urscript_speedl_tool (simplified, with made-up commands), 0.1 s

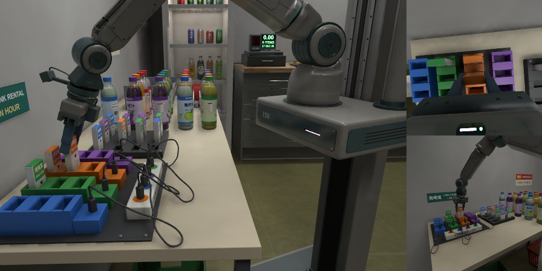R -326 244 702, -34 94 -1, -3 0 100, 46. Base. Camera 357, 0 30 95, 100 0 0

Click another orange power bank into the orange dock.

speedl(in_tool([-0.036, 0.000, 0.090, 0.00, 0.00, 0.00]), a=5)
rq_move(173)
set_base([0.000, 0.000, 0.00])
